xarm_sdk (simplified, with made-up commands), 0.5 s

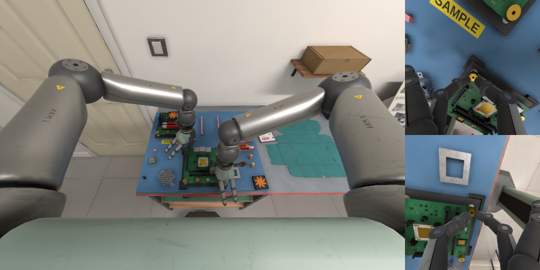R 327 -85 65, -8 0 -100, -96 -27 8, 6, tips 0 -13 145, 23 103 129, 0 11 147, -23 102 129. L 493 85 68, -6 9 -99, 51 -85 -11, 6, tips 0 13 145, 23 -102 130, 0 -11 147, -23 -103 129. Base. Head 0 54. Camera 129 -1 690, 58 0 -81, 0 -100 0
right.set_servo_cartesian([327.4, -84.6, 65.3, 175.7, 1.3, -74.1])
right.set_gripper_position(40)
right.move_thumb(0.0, -12.6, 144.8)
right.move_index(23.0, 102.6, 129.0)
right.move_middle(0.0, 11.0, 146.5)
right.move_ring(-23.0, 102.5, 129.3)
left.set_servo_cartesian([492.7, 84.8, 68.0, -173.6, 0.3, 30.9])
left.set_gripper_position(40)
left.move_thumb(0.0, 12.8, 144.9)
left.move_index(23.0, -102.2, 129.6)
left.move_middle(0.0, -10.8, 146.7)
left.move_ring(-23.0, -102.6, 129.0)
base.move(0.0, 0.0, 0.0)
head.move(0.0, 54.1)

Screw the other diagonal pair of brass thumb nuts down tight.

right.set_servo_cartesian([326.5, -83.1, 65.0, 175.9, 0.9, -8.8])
right.set_gripper_position(39)
right.move_thumb(0.0, -12.7, 144.8)
right.move_index(23.0, 102.6, 128.9)
right.move_middle(0.0, 11.1, 146.6)
right.move_ring(-23.0, 102.8, 129.1)
left.set_servo_cartesian([489.8, 86.7, 67.9, -173.6, -0.3, 96.4])
left.set_gripper_position(37)
left.move_thumb(0.0, 13.1, 145.1)
left.move_index(23.0, -102.6, 129.5)
left.move_middle(0.0, -11.0, 146.7)
left.move_ring(-23.0, -102.8, 129.1)
